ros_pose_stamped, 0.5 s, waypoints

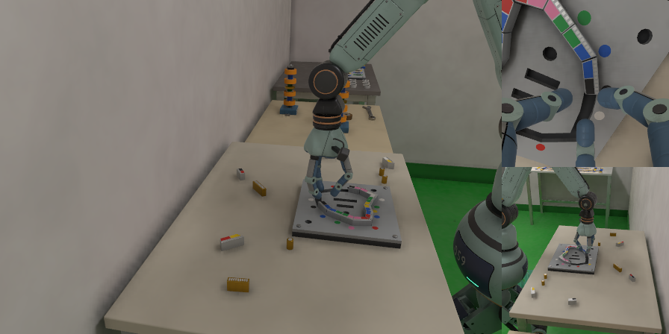R 361 -97 60, -2 5 -100, 94 -34 -4, 28, tips 0 -22 146, 19 11 147, -18 11 146. Base. Camera 574 731 484, -5 -91 -40, -100 5 0
pose: {position: {x: 0.3606, y: -0.0971, z: 0.0600}, orientation: {x: -0.820, y: -0.572, z: -0.005, w: 0.028}}
gripper: {position: 0.0276}
thumb: {thumb_x: 0.0000, thumb_y: -0.0222, thumb_z: 0.1463}
index: {index_x: 0.0191, index_y: 0.0106, index_z: 0.1466}
middle: {middle_x: -0.0184, middle_y: 0.0108, middle_z: 0.1462}
base: {forward: 0.0000, left: 0.0000, turn_left: 0.000}

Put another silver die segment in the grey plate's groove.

pose: {position: {x: 0.3245, y: -0.2177, z: 0.0715}, orientation: {x: -0.960, y: -0.280, z: -0.006, w: 0.016}}
gripper: {position: 0.0295}
thumb: {thumb_x: 0.0000, thumb_y: -0.0224, thumb_z: 0.1463}
index: {index_x: 0.0192, index_y: 0.0109, index_z: 0.1469}
middle: {middle_x: -0.0196, middle_y: 0.0110, middle_z: 0.1466}
base: {forward: -0.0002, left: 0.0000, turn_left: 0.000}
